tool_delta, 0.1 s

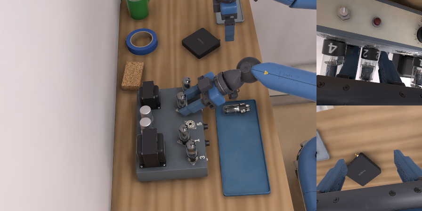R 104 1100 1177, 0 100 0, 2 0 -100, 94. L -54 1134 890, -88 46 -12, 15 1 -99, 40. Camera 1217, -9 78 62, 99 11 0

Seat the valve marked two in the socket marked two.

R500500500 L502501499500500500504
